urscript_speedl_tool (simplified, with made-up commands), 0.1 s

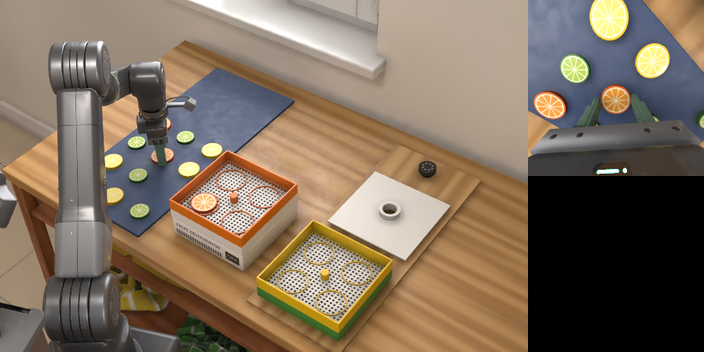R -310 1328 1522, 0 100 0, 13 0 -99, 54. Base. Camera 1352, -3 68 73, 100 4 0

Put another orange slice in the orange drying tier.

speedl(in_tool([0.000, -0.001, -0.070, 0.00, 0.00, 0.00]), a=5)
rq_move(134)
set_base([0.000, 0.000, 0.00])
